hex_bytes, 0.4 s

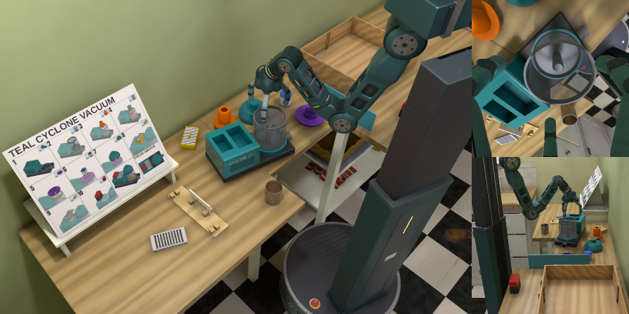R 107 1033 1140, -1 100 0, 75 1 -66, 123, tips 0 -69 153, 61 35 152, -60 35 152. Base. Camera 2096, 0 75 66, 100 0 0

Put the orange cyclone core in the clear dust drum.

7853FB7F77F980785A6338008498007537A27FF8AC79F7FF800800800
